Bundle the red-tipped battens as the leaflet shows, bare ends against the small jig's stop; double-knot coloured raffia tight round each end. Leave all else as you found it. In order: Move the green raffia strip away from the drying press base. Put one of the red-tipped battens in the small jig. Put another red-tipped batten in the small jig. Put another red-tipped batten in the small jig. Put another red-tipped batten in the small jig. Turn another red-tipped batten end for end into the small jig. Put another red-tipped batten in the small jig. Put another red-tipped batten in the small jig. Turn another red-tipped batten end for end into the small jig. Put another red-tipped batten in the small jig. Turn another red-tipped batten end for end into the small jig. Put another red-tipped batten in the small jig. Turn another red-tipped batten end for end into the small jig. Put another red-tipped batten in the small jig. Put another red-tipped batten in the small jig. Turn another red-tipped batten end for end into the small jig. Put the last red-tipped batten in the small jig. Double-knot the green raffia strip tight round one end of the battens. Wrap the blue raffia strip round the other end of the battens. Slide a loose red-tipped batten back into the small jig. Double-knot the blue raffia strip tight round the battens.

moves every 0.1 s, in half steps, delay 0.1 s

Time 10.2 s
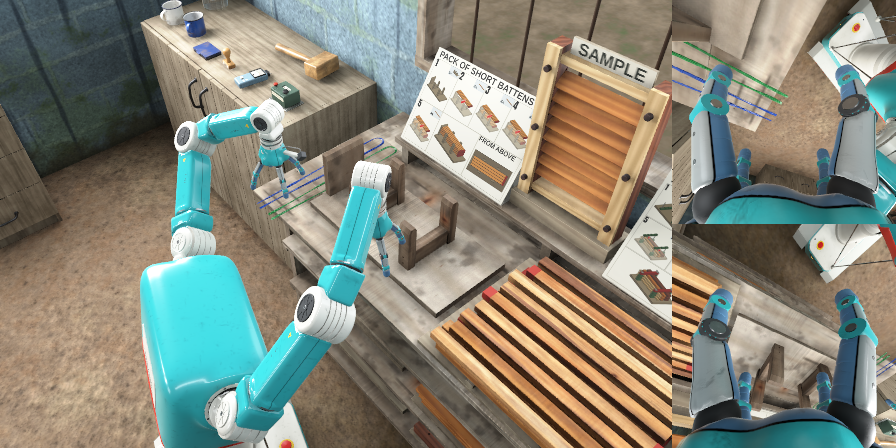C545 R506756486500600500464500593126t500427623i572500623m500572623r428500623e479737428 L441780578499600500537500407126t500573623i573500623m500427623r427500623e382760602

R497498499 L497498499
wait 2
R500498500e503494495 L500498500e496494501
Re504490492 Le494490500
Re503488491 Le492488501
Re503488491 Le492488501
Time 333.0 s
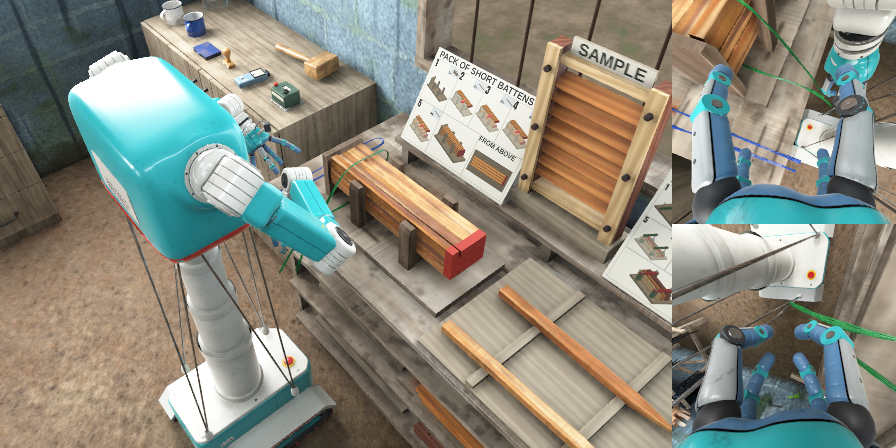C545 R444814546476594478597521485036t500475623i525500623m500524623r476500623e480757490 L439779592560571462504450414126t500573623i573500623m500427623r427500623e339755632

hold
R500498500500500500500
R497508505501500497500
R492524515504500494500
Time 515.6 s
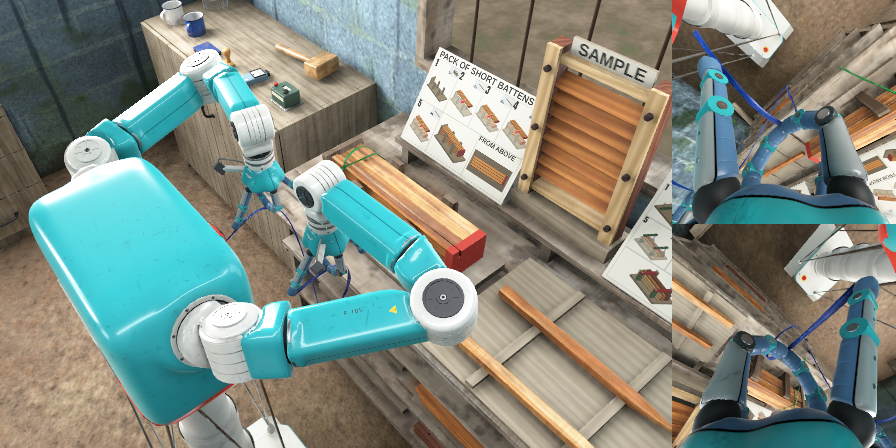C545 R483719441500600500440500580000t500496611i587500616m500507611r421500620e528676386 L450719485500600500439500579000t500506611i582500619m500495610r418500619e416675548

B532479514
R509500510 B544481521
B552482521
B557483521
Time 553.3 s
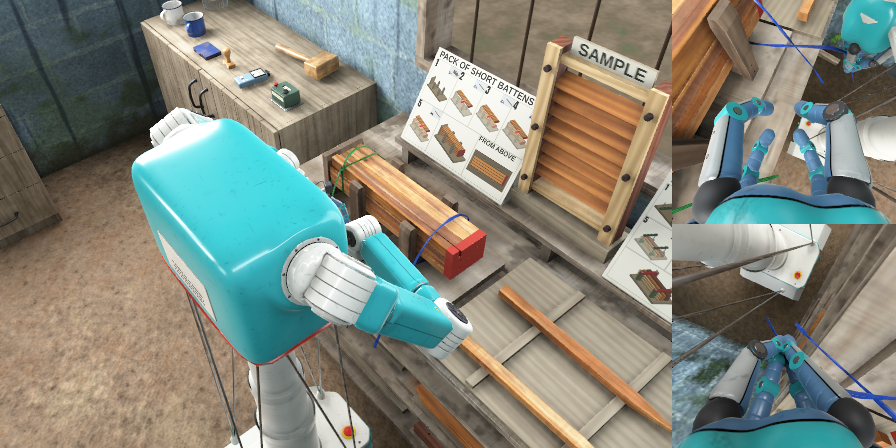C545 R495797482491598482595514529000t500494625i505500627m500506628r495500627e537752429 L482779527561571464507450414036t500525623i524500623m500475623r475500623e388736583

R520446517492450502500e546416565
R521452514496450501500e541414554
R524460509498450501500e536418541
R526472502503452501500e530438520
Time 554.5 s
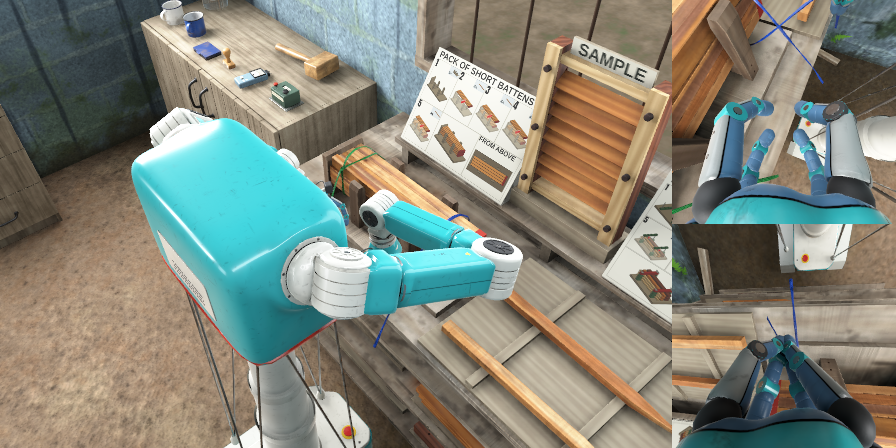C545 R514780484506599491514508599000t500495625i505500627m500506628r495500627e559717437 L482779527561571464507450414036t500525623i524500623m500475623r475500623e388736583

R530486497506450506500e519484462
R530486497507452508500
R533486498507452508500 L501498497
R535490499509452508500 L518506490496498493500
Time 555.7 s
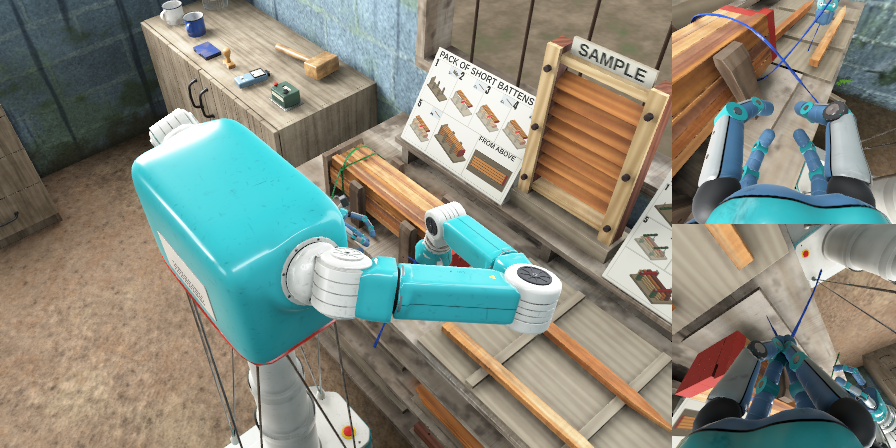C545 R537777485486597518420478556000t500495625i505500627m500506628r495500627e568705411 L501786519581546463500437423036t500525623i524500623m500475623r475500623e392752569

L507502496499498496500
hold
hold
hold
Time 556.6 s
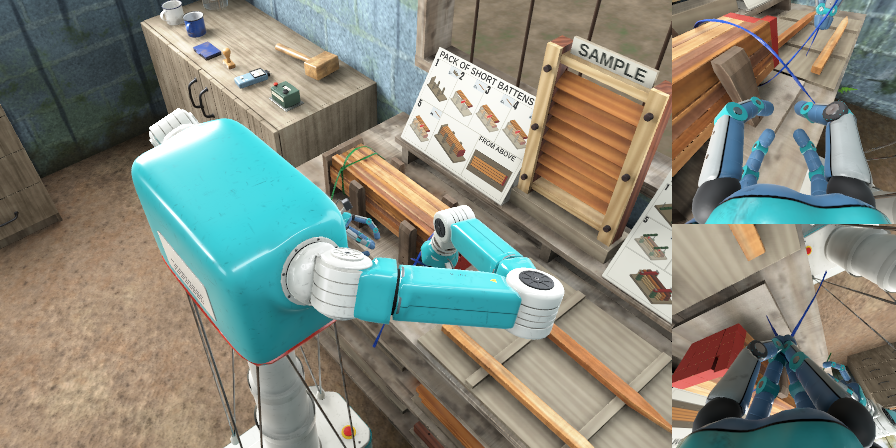C545 R539777485483596521417475549000t500495625i505500627m500506628r495500627e568705408 L503787518583543463499436423036t500525623i524500623m500475623r475500623e393755566

R508508499522522516500
R508508499522522516500
R507508502523522518500
R508508504521522519500
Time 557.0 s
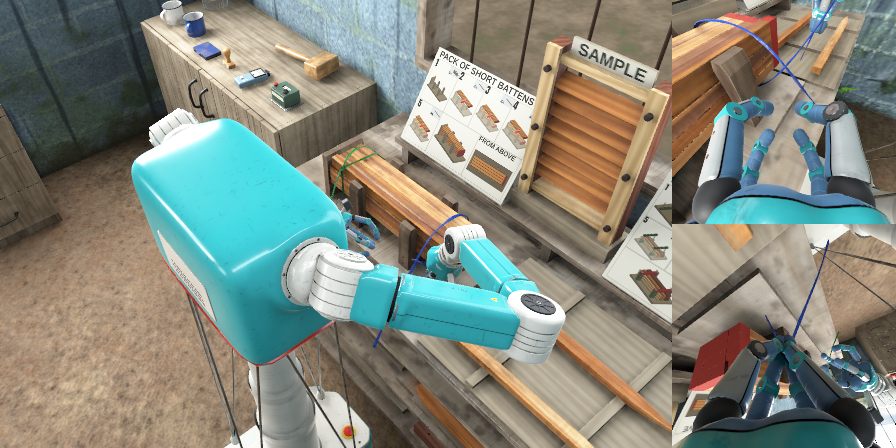C545 R541779486477589539429457557000t500495625i505500627m500506628r495500627e566709399 L503787518583543463499436423036t500525623i524500623m500475623r475500623e393755566

R507510502520522517500
R507512502520522517500
R503514501521522520500
R501516504520520523500
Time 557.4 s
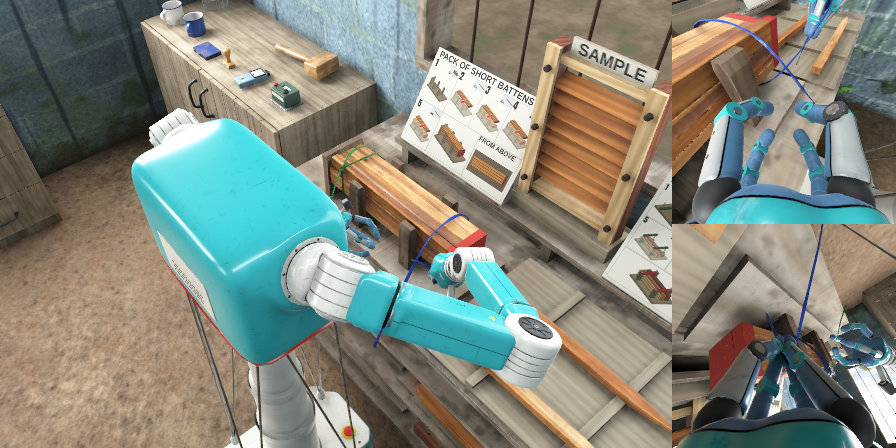C545 R542782487474579556446440559000t500495625i505500627m500506628r495500627e563713391 L503787518583543463499436423036t500525623i524500623m500475623r475500623e393755566

R501520504518520524500
R501520504518518524500
R499520504518516524500
R499522504516516524500
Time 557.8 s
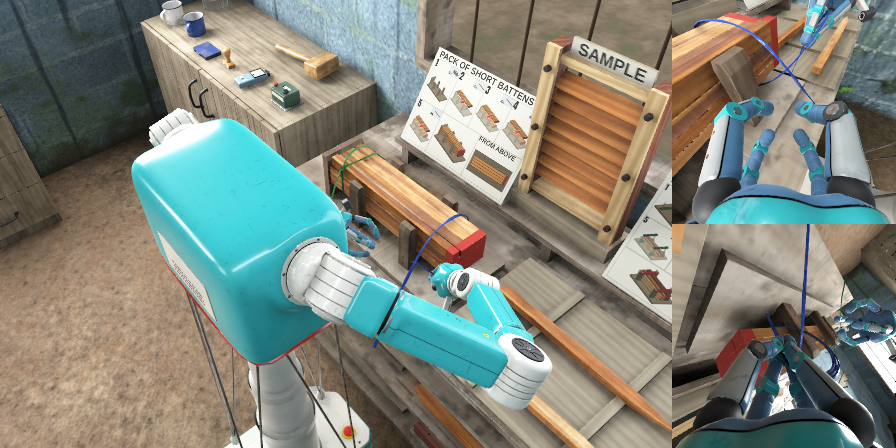C545 R543786488470564570466424555000t500495625i505500627m500506628r495500627e559721385 L503787518583543463499436423036t500525623i524500623m500475623r475500623e393755566

R496520508517514526500
R493518511517512528500
R490516514517508528500
R487516517517504528500
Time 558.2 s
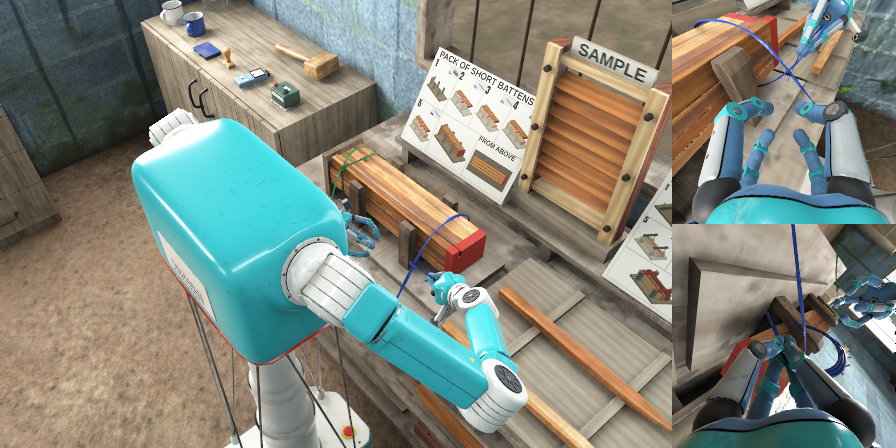C545 R542790490467551580486414549000t500495625i505500627m500506628r495500627e551734382 L503787518583543463499436423036t500525623i524500623m500475623r475500623e393755566

R481514521519500527500
R478512522519496527500e455558529
R472508524520488523500e467546540
R466504524519480515500
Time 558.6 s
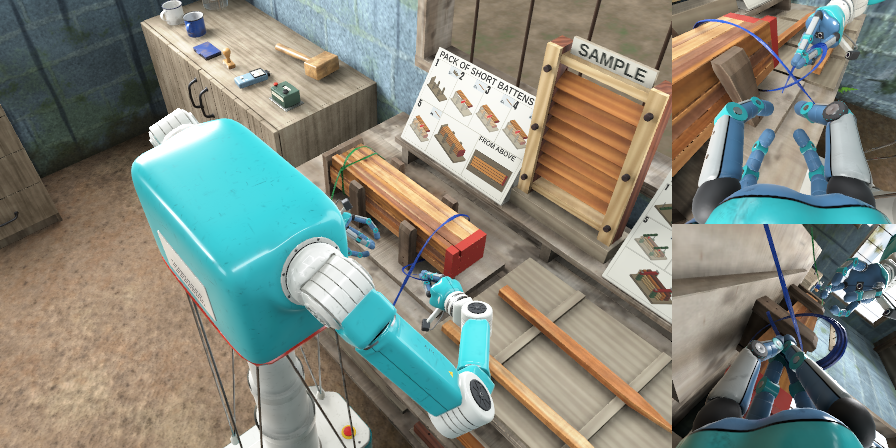C545 R537794495457528586507406534000t500495625i505500627m500506628r495500627e540749386 L503786518583543463499436423036t500525623i524500623m500475623r475500623e393755566

R466500519521474506500
R471498514523474499500
R475500508522474495500
R478498505520476491500
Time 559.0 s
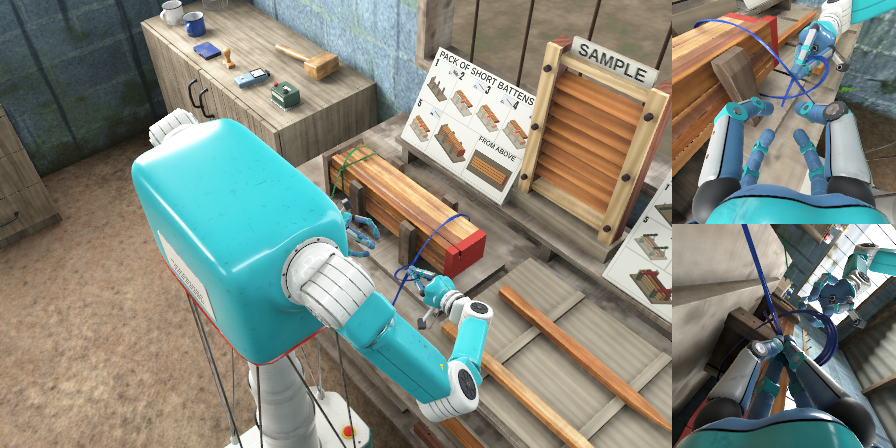C545 R530794499441513579505402520000t500495625i505500627m500506628r495500627e535755396 L503787518583543463499436423036t500525623i524500623m500475623r475500623e393755566

R480496504520478489500
R482498502517482493500
R490498501510488497500
hold
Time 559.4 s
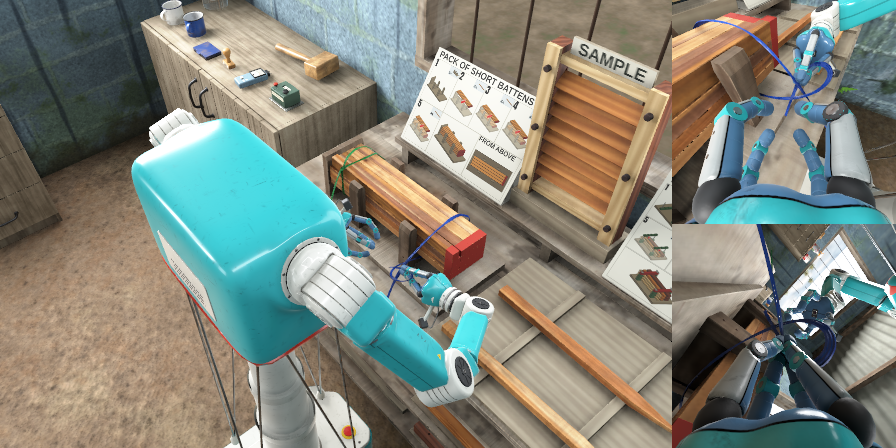C545 R526794500430507571497400507000t500495625i505500627m500506628r495500627e535757404 L503787518583543463499436423036t500525623i524500623m500475623r475500623e393755566

hold
hold
hold
R511496490494514500500
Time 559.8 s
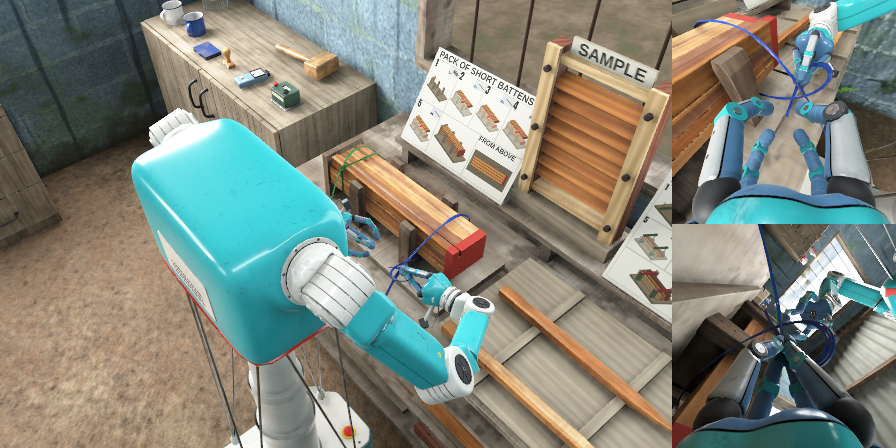C545 R526794500429507570497400506000t500495625i505500627m500506628r495500627e535757405 L503787518583543463499436423036t500525623i524500623m500475623r475500623e393755566

R525492479487528498500
R531490473486532494500
R532486475493530490500e501484432
R531484478499528484500e499484439
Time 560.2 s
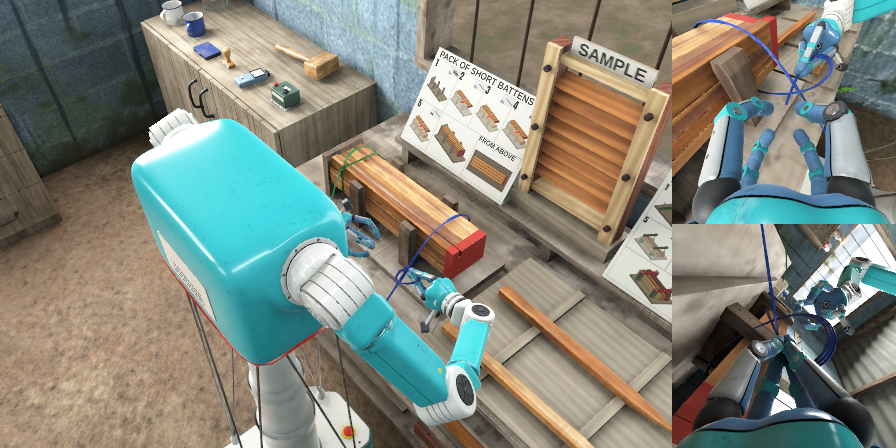C545 R532793496444515581496401515000t500495625i505500627m500506628r495500627e534756394 L503786518583543463499436423036t500525623i524500623m500475623r475500623e393755566

R529484480503524476500e492490448
R521484487510514472500
R509484495515504470500
R504486501517500469500
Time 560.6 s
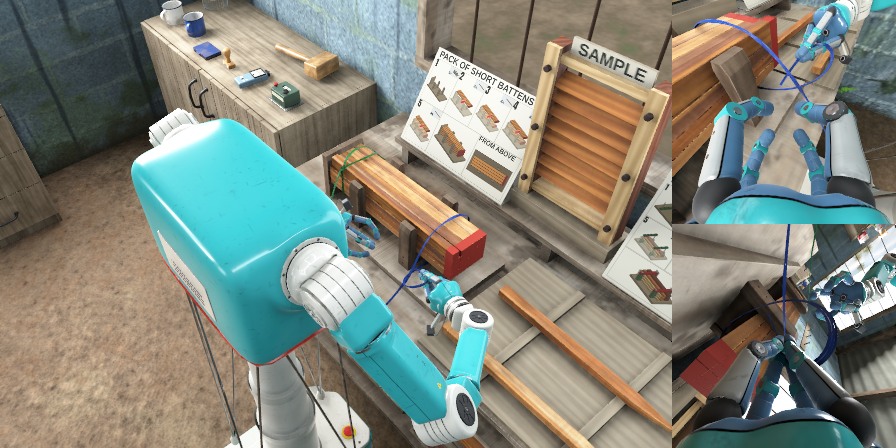C545 R538790492459520589479403512000t500495625i505500627m500506628r495500627e533753383 L503787518583543463499436423036t500525623i524500623m500475623r475500623e393755566

R503486501517498469500
R503484501517498467500
R500486500517498467500
R502486499515498468500e492502496
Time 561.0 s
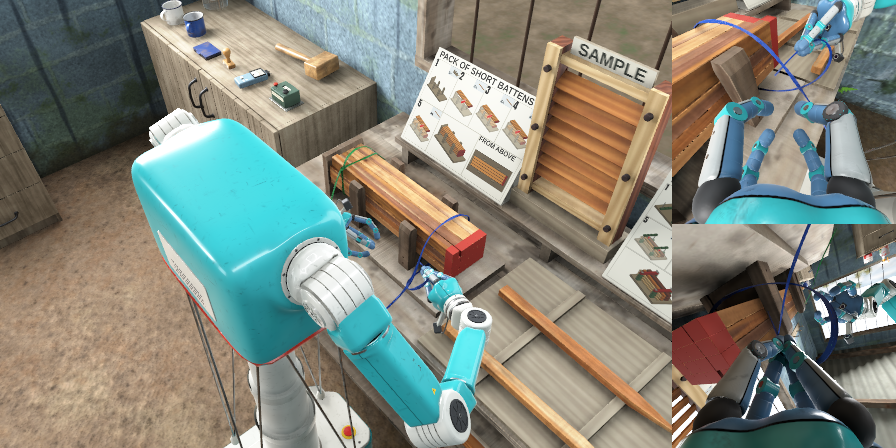C545 R539787493463519591456410500000t500495625i505500627m500506628r495500627e530755382 L503787518583543463499436423036t500525623i524500623m500475623r475500623e393755566

R503486501514498470500e495502497
R502492499509498482500e496502499
R499496498504500494500e497502499
Re500502500
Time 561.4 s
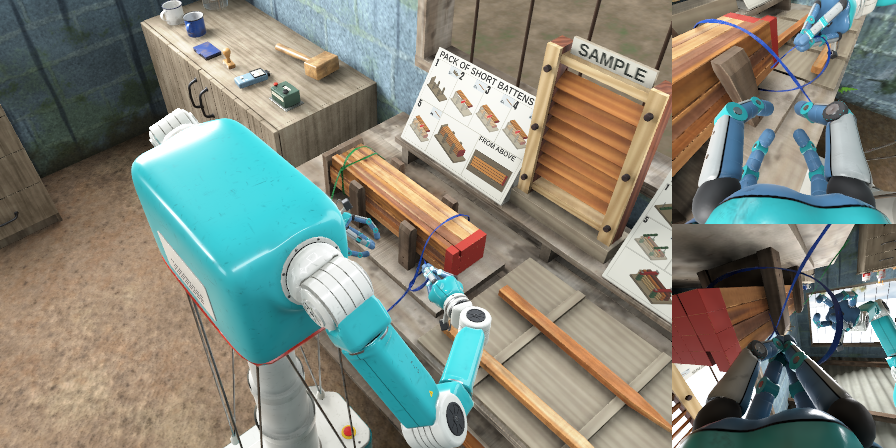C545 R539785493464518592442419493000t500495625i505500627m500506628r495500627e528756382 L503787518583543463499436423036t500525623i524500623m500475623r475500623e393755566

hold
R499498503500498500500
R493498517501486502500
R488498533503474503500
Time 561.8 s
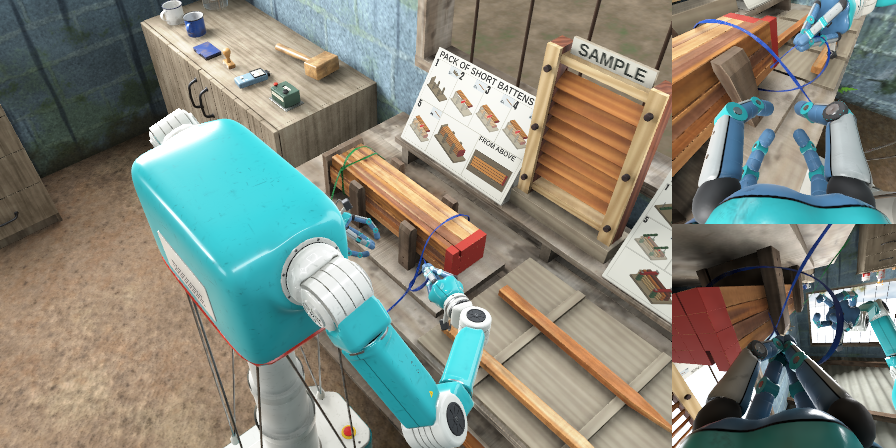C545 R539785494463517591441419491000t500495625i505500627m500506628r495500627e528756382 L503786518583543463499436423036t500525623i524500623m500475623r475500623e393755566

R486496540505468503500
R481498538503468503500
R471502528504470505500
R466508517502474508500
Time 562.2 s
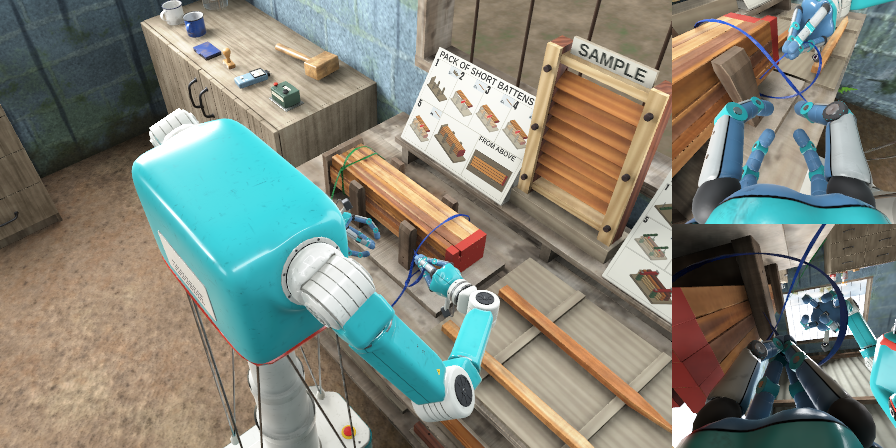C545 R535785502442513581448418476000t500495625i505500627m500506628r495500627e534756395 L504787518583543463499436423036t500525623i524500623m500475623r475500623e393755566

R465516507499478511500
R464520499497482511500
R467524494495486512500
R470524491493490511500
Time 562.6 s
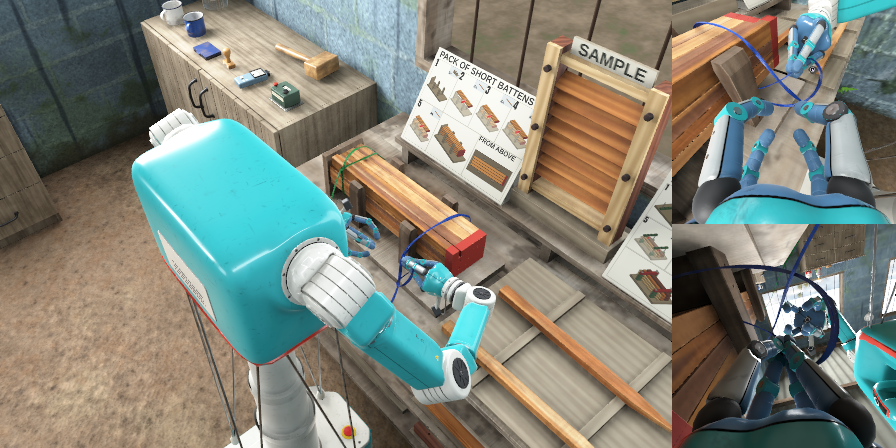C545 R527789503430508571459414469000t500495625i505500627m500506628r495500627e534758405 L503787518583543463499436423036t500525623i524500623m500475623r475500623e393755566

R481514493496494506500
R494504496
hold
hold
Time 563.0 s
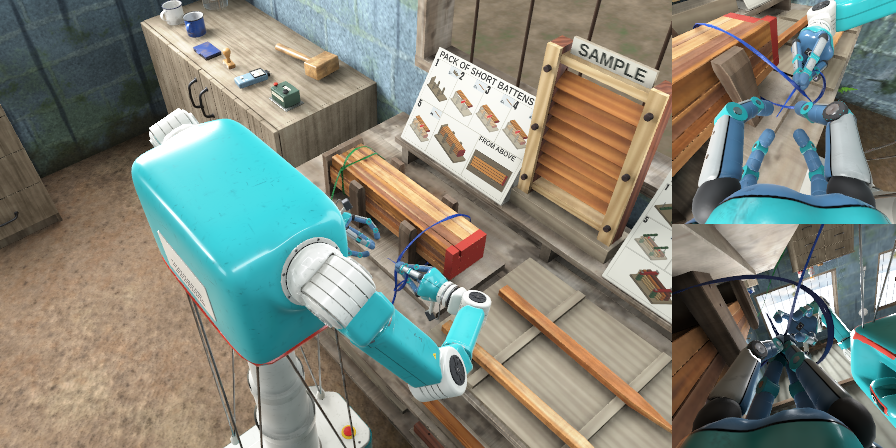C545 R524792502427507568464412470000t500495625i505500627m500506628r495500627e532759407 L503787518583543463499436423036t500525623i524500623m500475623r475500623e393755566

hold
L510508499494510489500
L518520498488522481500
L523526505485524480500
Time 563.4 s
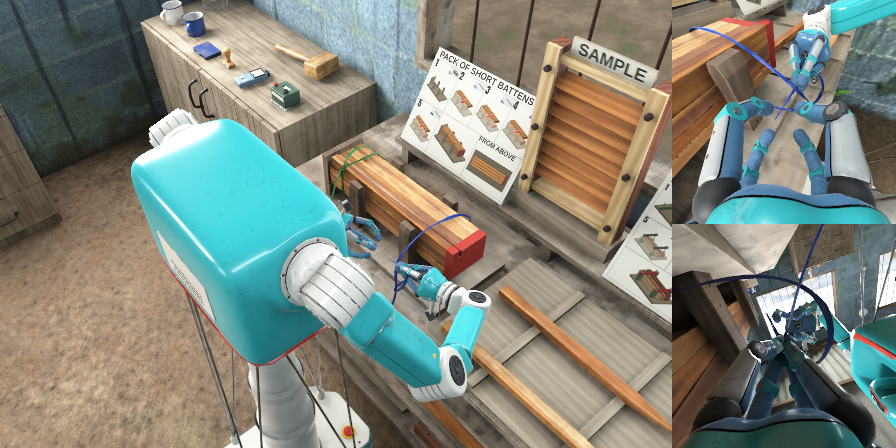C545 R524792501427507568463412470000t500495625i505500627m500506628r495500627e532759407 L504787518583539460495435425036t500525623i524500623m500475623r475500623e395754568

L522526510485524480500
L520524508485524480500
L520522504485526480500
L520524502485526480500
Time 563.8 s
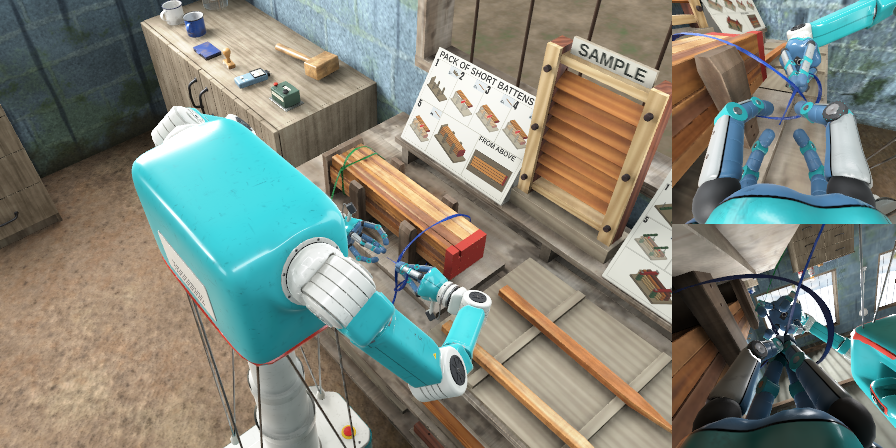C545 R524792502427507568463412470000t500495625i505500627m500506628r495500627e532759407 L509793519579521442471429436036t500525623i524500623m500475623r475500623e415741579

L520522498487526479500
L524512482488522483500
L528502468492516488500
L526494462
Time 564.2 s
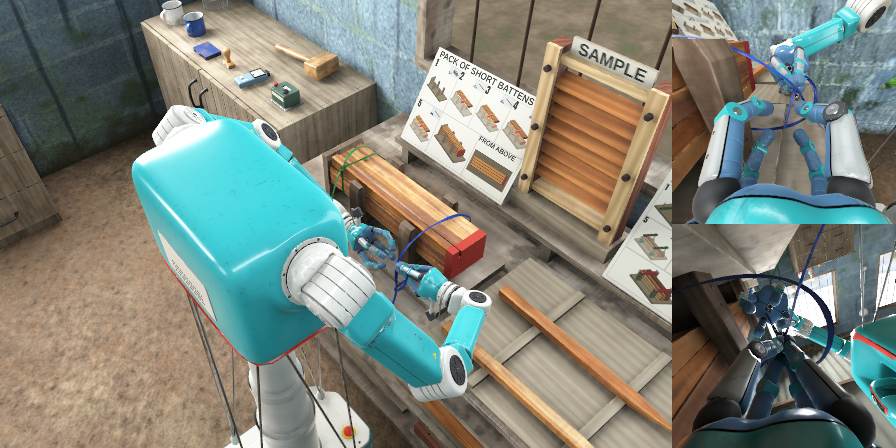C545 R524792502427507568463412470000t500495625i505500627m500506628r495500627e532759407 L514798517568503427451429451036t500525623i524500623m500475623r475500623e432741573

L519490467499500498500
L508492480
L502496493
L499496498500500500500
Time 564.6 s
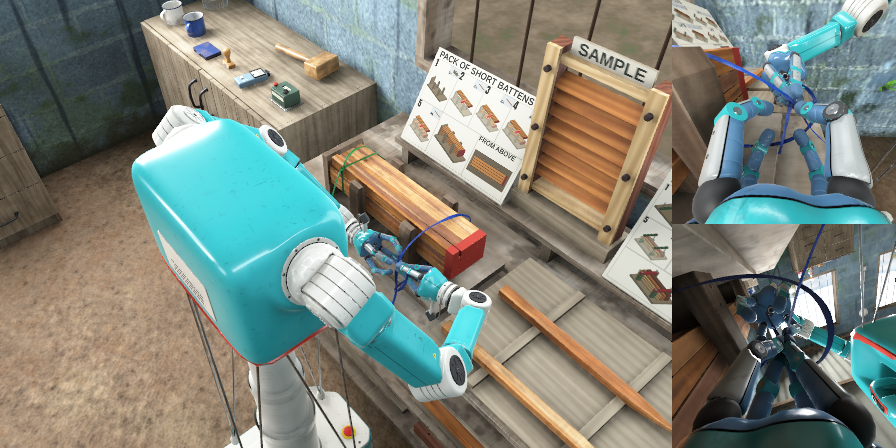C545 R524792502427507568463412470000t500495625i505500627m500506628r495500627e532759407 L518797511566500425447429453036t500525623i524500623m500475623r475500623e437743568

hold
L498498501t500496500i497500500m500504500r504500500
L497498499t500495500i496500500r505500500
L497498497i496500500m500505500r505500500
Lt500495500i496500500m500505500r505500500
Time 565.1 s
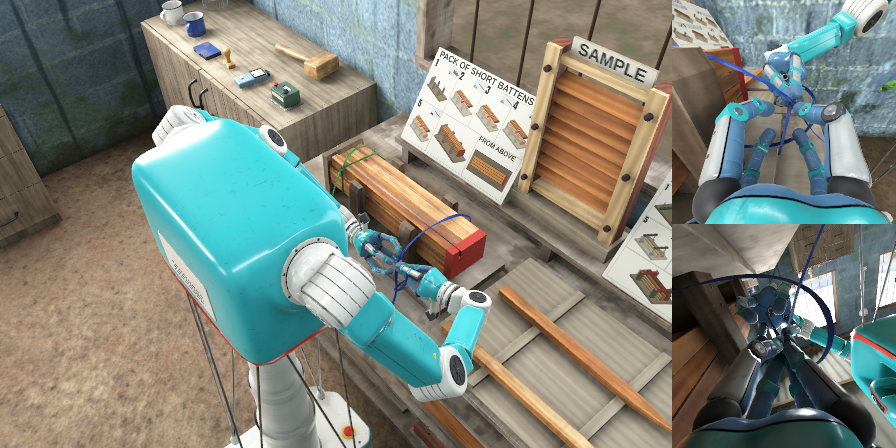C545 R524792502427507568463412470000t500495625i505500627m500506628r495500627e532759407 L518797511566500425447429453031t500522623i523500623m500477623r477500623e437743568

Lt500495500i496500500m500505500r505500500
L498498501i496500500m500505500r505500500
Lt500495500i495500500m500505500r506500500
Lt500495500i495500500m500505500r506500500
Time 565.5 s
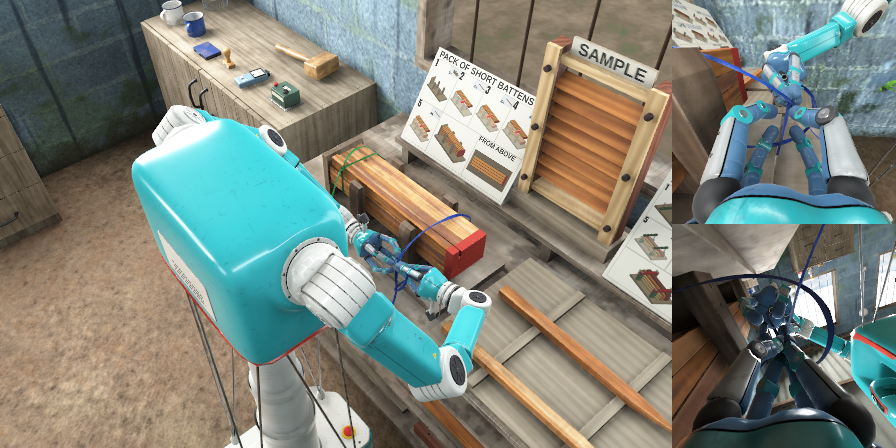C545 R524792502427507568464412470000t500495625i505500627m500506628r495500627e532759407 L518797511566500425447429453020t500516623i518500623m500483623r483500623e436743568

Li495500500m500505500r506500500
Lt500495500i495500500m500505500r506500500
Lt500495500i495500500m500505500r506500500
Lt500495500i495500500m500505500r506500499
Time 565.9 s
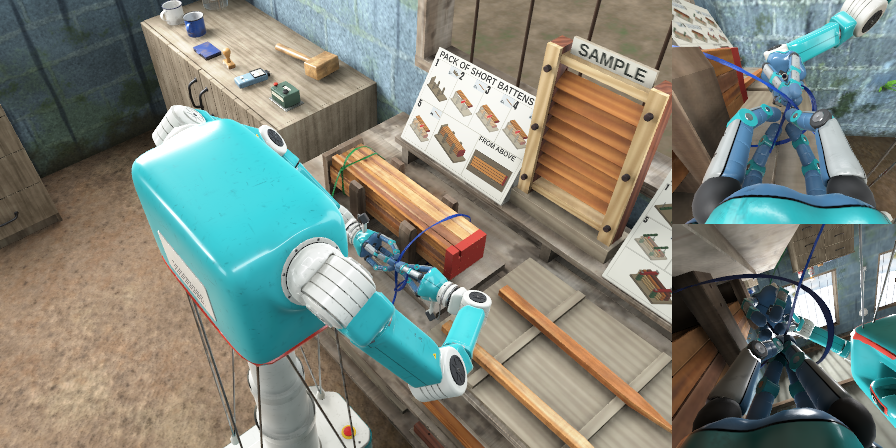C545 R524792502427507568464412470000t500495625i505500627m500506628r495500627e532759407 L518797511566500425447429453011t500512623i514500623m500487623r488500624e436743568

Lt500495500i495500500m500506500r507500499
Lt500494500i494500500m500506500r508500502
Lt500493499i493500499m500507501r508500501
Lt500492498i491500500m500509500r509500498
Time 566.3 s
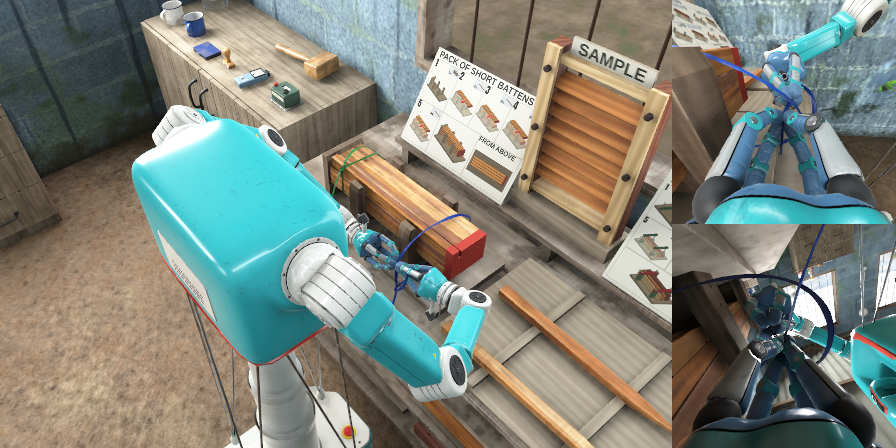C545 R524792502427507568464412470000t500495625i505500627m500506628r495500627e532759407 L518797511566500425447429453002t500508625i510500624m500492625r492500626e436743568

Lt500492498i490500500m500509499
Lt500493497i489500499m500509498
Lt500488494i486500491m500516493r517500493
Lt500482489i478500485m500525486r525500486
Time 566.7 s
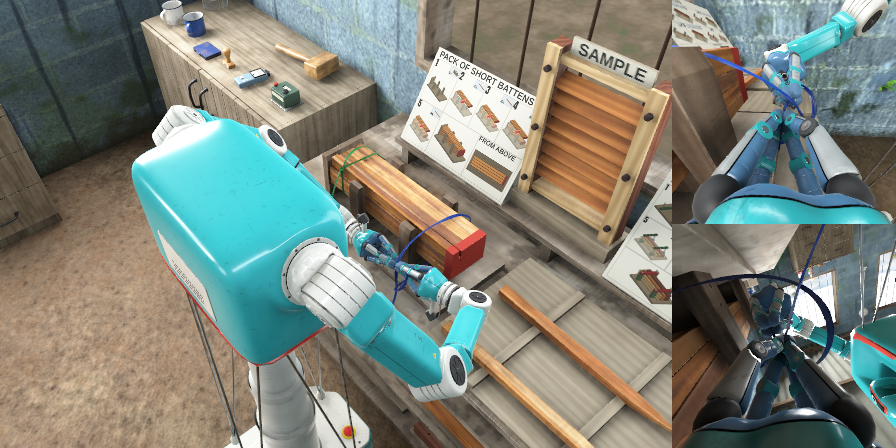C545 R524792502427507568464412470000t500495625i505500627m500506628r495500627e532759407 L518797511566500425447429453001t500507626i507500628m500493628r494500628e436743568

Lt500479487i473500481m500531482r530500482
Li473500482m500530482
hold
hold
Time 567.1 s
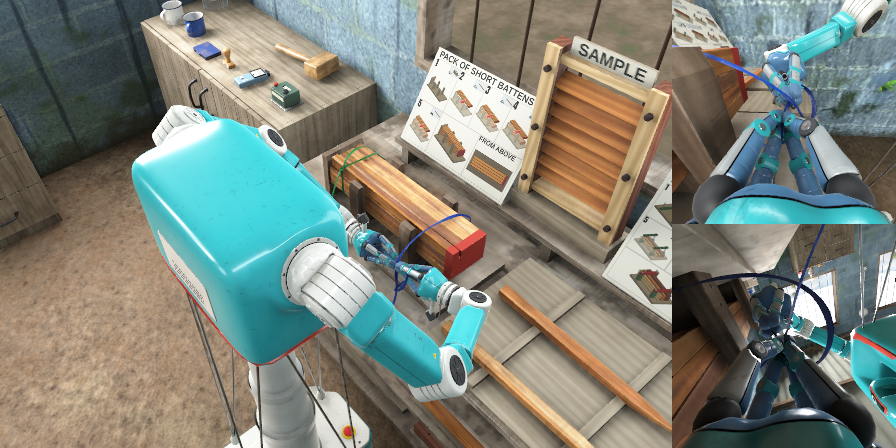C545 R524792502427507568463412470000t500495625i505500627m500506628r495500627e532759407 L518797511566500425447429453000t500505626i507500627m500495627r494500627e436743568

hold
Rt500511492i479500488m500478487r522500488
Rt500498497i498500495m500497495r503500495
Rt500485500i513500497m500512496r488500497
Rt500486499i518500497m500518497r481500497
Rt500487500i518500495m500514496r482500495
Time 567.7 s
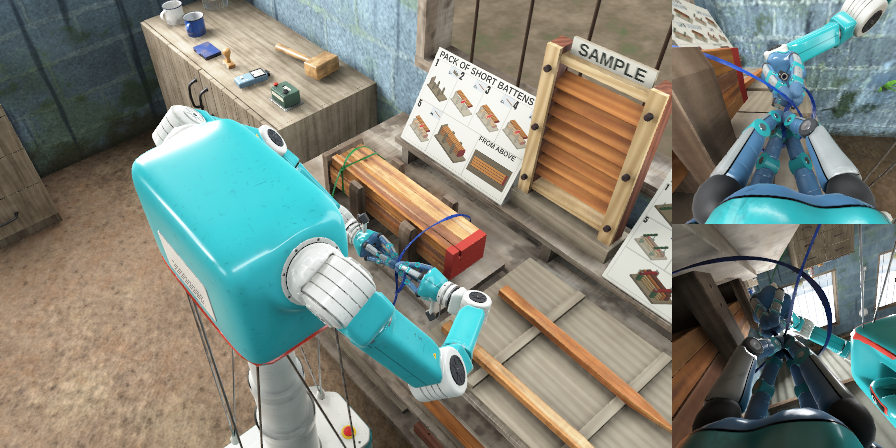C545 R524792502427507568463412470004t500491623i507500627m500508626r493500626e532759407 L518797511566500425447429453000t500505626i507500627m500495627r494500627e436743568

Rt500496500i510500498m500508499r490500498
Rt500499500i503500499m500501499r498500499
Ri499500501r501500501
hold
hold
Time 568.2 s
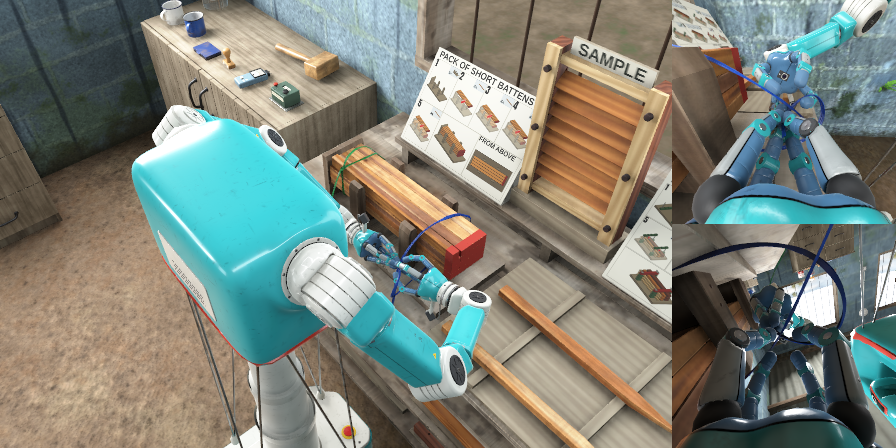C545 R524792502427507568464412470027t500480623i521500623m500520623r479500623e532759407 L518797511566500425447429453000t500505626i507500627m500495627r494500627e436743568

hold
R499494498491502499500
R501492496482504497500e518486477
R504488492473508496500e527478466
R509484489465510496500e533470460
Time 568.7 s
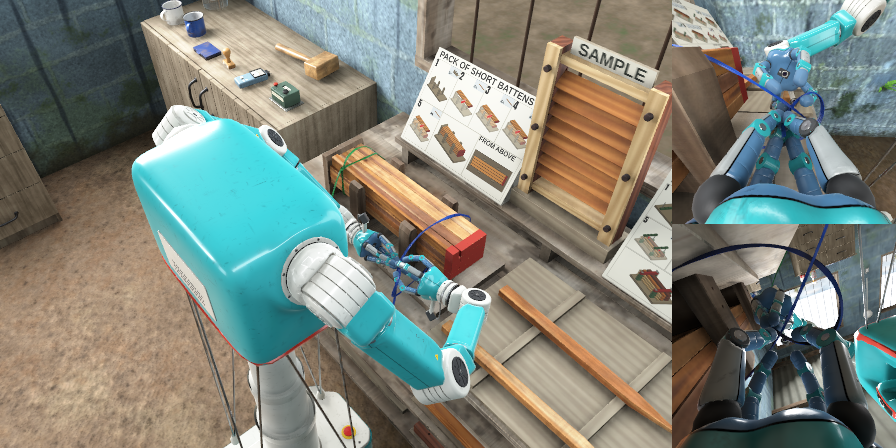C545 R524792501428512568462410476027t500480623i520500623m500520623r480500623e534757405 L518797511566500425447429453000t500505626i507500627m500495627r494500627e436743568

R518480477458516499500e540460449
R527476466454524502500e546450439
R531476452455530504500
R526480445455534504500
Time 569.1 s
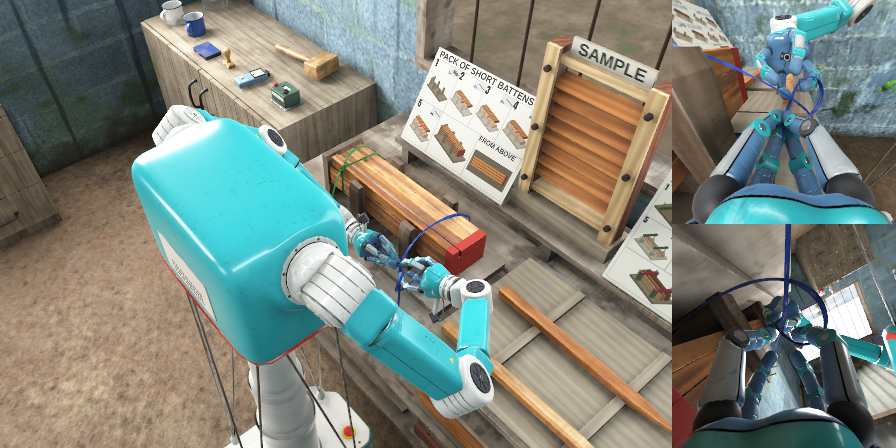C545 R528789497437533570461408509026t500480623i520500623m500520623r480500623e543749393 L518797511566500425447429453000t500505626i507500627m500495627r494500627e436743568

R521484441457536503500
R515488441459536503500
R508494439457534503500
R500498441456532506500
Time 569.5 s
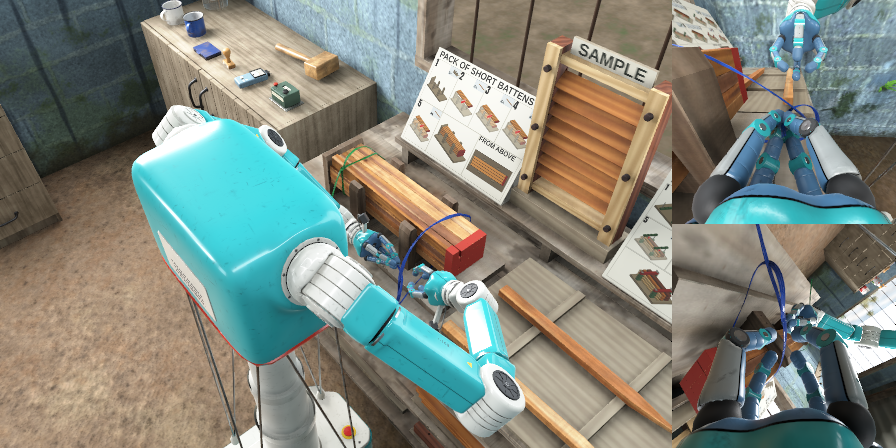C545 R533786484455555570471417547026t500480623i520500623m500520623r480500623e550733379 L518797511566500425447429453000t500505626i507500627m500495627r494500627e436743568

R492500444454532506500
R486500450454532508500
R476502459455534510500
R468504466456534512500
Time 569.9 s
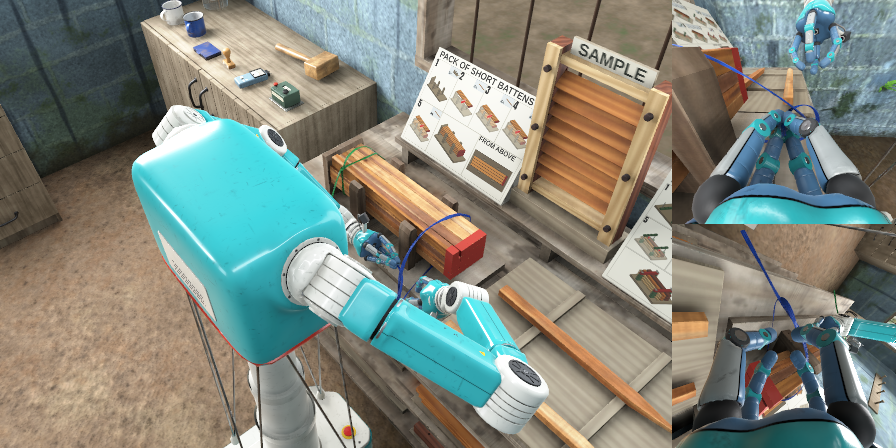C545 R532787472467575558489436576026t500480623i520500623m500520623r480500623e555719375 L518797511566500425447429453000t500505626i507500627m500495627r494500627e436743568

R463504470458536512500
R461502471459538511500
R461504471460540507500
R462506472463540503500
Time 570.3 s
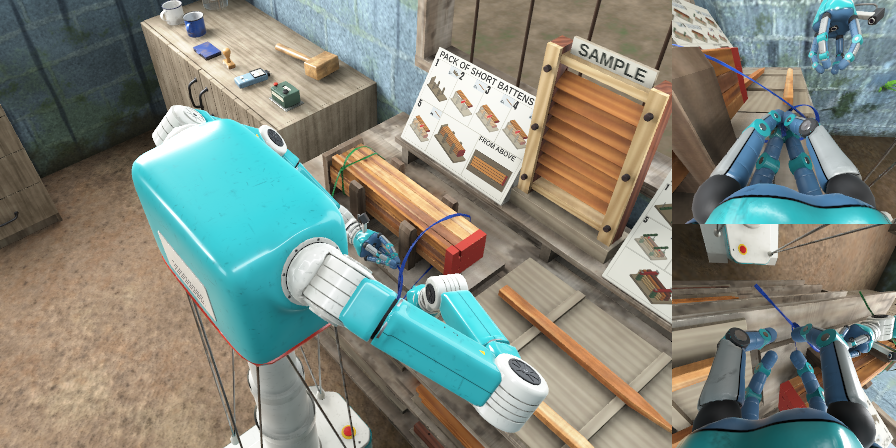C545 R525788465473588540517463592026t500480623i520500623m500520623r480500623e555721376 L518797511566500425447429453000t500505626i507500627m500495627r494500627e436743568

R465508482468544504500
R467512494474548504500
R467518502478552503500
R468520506480554502500
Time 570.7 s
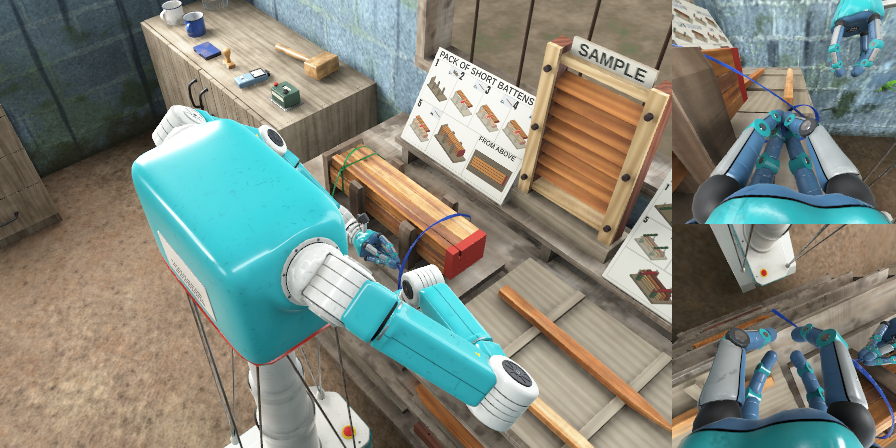C545 R517791461481595526548486587026t500480623i520500623m500520623r480500623e553729380 L518797511566500425447429453000t500505626i507500627m500495627r494500627e436743569

R469520508483552499500
R471520509484552497500
R471520509484554497500
R469520508486554496500
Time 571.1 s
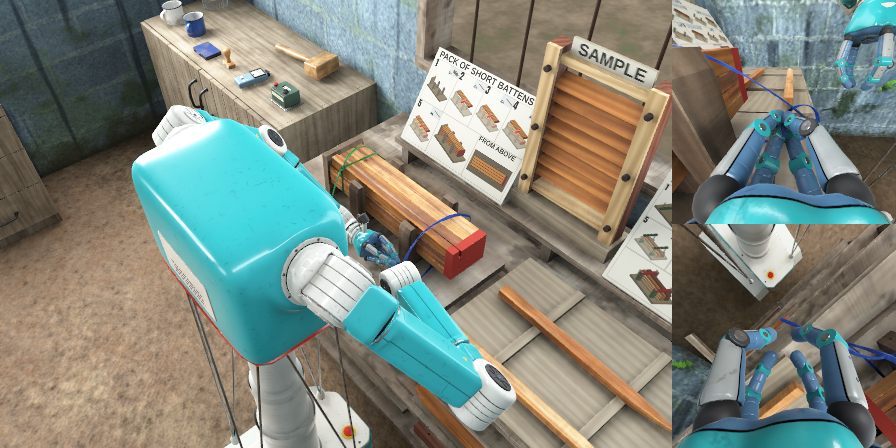C545 R511796462489598518578497562026t500480623i520500623m500520623r480500623e547742387 L518797511566500425447429453000t500505626i507500627m500495627r494500627e436743569

R469520508487554494500
R469518508489552491500
R471518507491548490500
R477514507493542492500
